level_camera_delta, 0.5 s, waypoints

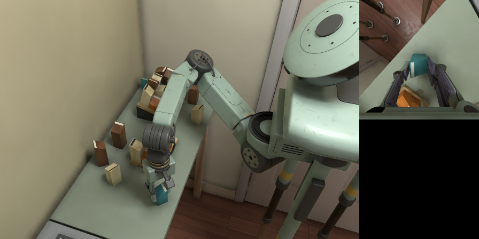R -46 879 591, 0 100 0, -90 0 -44, 40. Base. Camera 932, 1 69 72, 100 -2 0

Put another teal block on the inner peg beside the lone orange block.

R500500500500499500460 B500500500
